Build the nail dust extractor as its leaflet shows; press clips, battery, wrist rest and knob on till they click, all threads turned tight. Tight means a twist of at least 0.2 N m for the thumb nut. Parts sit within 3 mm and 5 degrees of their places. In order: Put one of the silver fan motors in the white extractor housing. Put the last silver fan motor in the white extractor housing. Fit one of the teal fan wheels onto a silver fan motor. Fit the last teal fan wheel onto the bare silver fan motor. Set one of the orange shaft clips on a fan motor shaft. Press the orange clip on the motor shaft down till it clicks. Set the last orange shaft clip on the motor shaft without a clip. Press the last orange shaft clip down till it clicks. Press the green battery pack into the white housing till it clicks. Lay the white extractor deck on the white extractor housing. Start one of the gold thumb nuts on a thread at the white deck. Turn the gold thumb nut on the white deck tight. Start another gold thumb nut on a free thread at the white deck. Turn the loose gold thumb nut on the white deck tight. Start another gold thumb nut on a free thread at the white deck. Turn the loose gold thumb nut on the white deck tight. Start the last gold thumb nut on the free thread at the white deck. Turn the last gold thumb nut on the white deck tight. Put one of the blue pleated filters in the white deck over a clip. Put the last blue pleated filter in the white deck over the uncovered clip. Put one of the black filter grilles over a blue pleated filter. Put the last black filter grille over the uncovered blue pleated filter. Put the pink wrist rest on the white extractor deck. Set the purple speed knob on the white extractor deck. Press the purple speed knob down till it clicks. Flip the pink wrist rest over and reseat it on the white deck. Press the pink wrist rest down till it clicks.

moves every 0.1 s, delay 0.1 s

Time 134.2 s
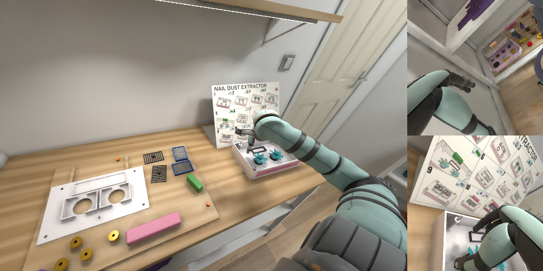C539 R556605364500600500529500596030t512510605i513569605m505537562e609576299 L434714173500600500559500420081t513510603i518411604m503411605e463605128 E463531

R448503495500491501500t500508500i500496500e475503527
R449503495500491501500t500502500i500496500e471510526
R449503495500491501500i500499500e467514524
R448503495500490501500t501505499i501492499m500500499e464517522
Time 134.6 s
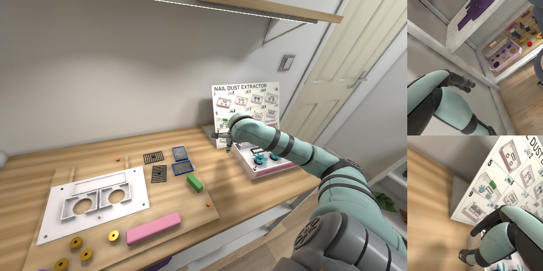C539 R534607362500600500516500599015t513520605i513560605m505537562e599576311 L434714173500600500559500420081t513510603i518411604m503411605e463605127 E463531

R448502494500490501500t500502500i499499500m500500501e461518520
R449503494500491501500t501508499i501494499m500500499e460518517
R449503495500491501500t500499500i499502500m500500501e458517514
R449502495500490501500
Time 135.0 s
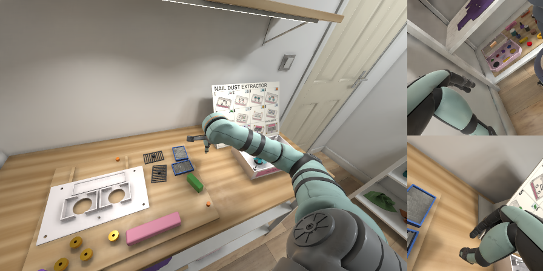C539 R512609360500600500503500600010t513523604i513555605m505537562e582583320 L435714173500600500559500420081t513510603i518411604m503411605e463604127 E463531

R449503494500490501500i499503501
R449503494500491501500
R450503494500491501500
R450503494500491501500
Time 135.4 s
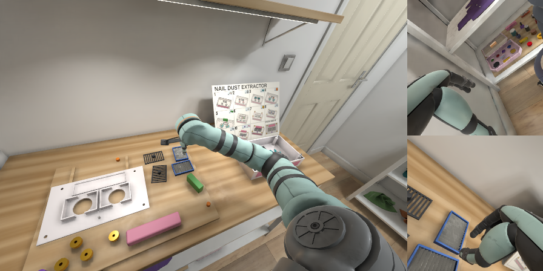C539 R489612359500600500488500599012t513522604i513557605m505537563e563589325 L435714173500600500559500420081t513510603i518411604m503411605e463605127 E463531

R449503495500491501500
R450503495501490501500
R450504495501490501500
R450504495500491501500
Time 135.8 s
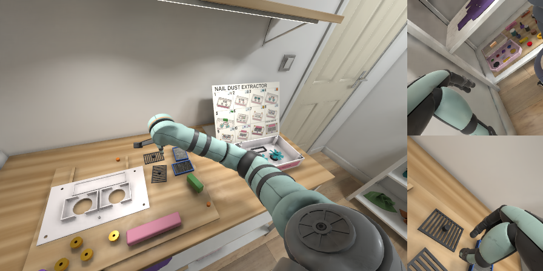C539 R467614357500600500474500597013t513522604i513557606m505537563e545590326 L435714173500600500559500420081t513510603i518411604m503411605e464604127 E463531

R450503495500491501500
R450503495500491501500
R452504495500491501500
R457503496501492501500
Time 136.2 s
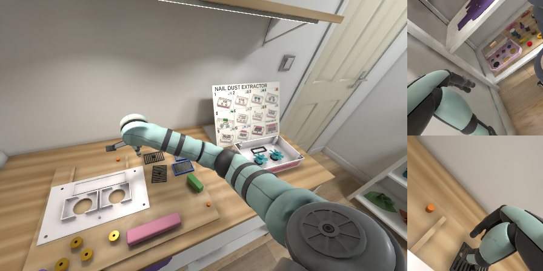C539 R445616355501600500462501592013t513522604i513557606m505537563e526588324 L435714173500600500559500420081t513510603i518411604m503411605e464604127 E463531

R464502497501493501500
R472502497500494501500
R480501498500496501500
R491499499
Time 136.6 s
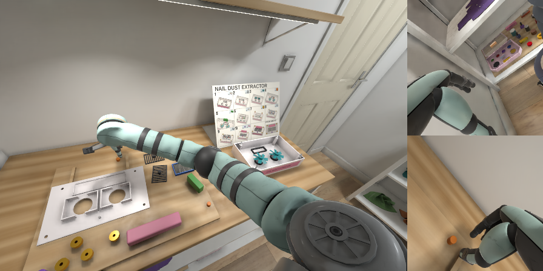C539 R428617353501600500452501588013t513522604i513557606m505537563e513583320 L435714173500600500559500420081t513510603i518411604m503411605e464604127 E463531

hold
hold
hold
R501499500
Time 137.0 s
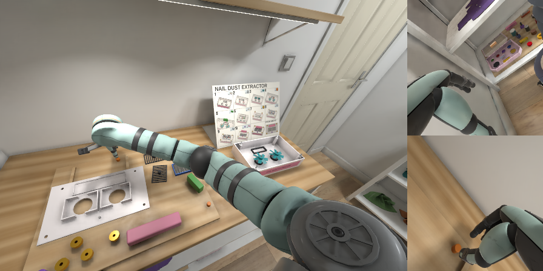C539 R426618353500600500451500587013t513522604i513557606m505537563e510583319 L435714173500600500559500420081t513510603i518411604m503411605e464604127 E463531

R501500500
R501504500
R501508500
R501511499
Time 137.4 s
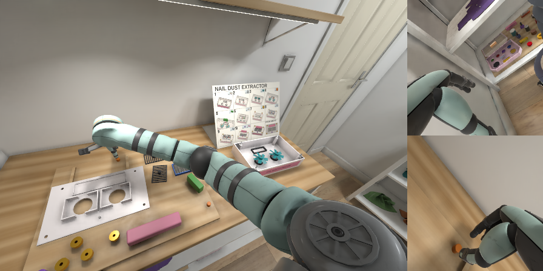C539 R426619353500600500451500587013t513522604i513557606m505537563e510583319 L435714173500600500559500420081t513510603i518411604m503411605e464604127 E463531

R501512499
R502511500
R501509500
R501507500
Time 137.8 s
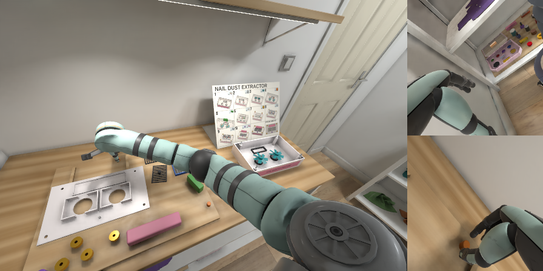C539 R426624353500600500451500587013t513522604i513557606m505537563e511585318 L435714173500600500559500420081t513510603i518411604m503411605e464604127 E463531

R501504499
hold
hold
hold
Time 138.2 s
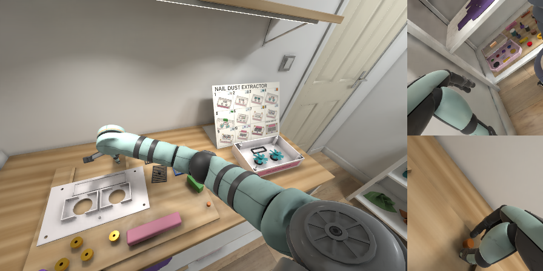C539 R425626354500600500451500587013t513522604i513557606m505537563e510586317 L435714173500600500559500420081t513510603i518411604m503411605e464605127 E463531

hold
hold
Rt500505500i500494500
R502499500499500500500
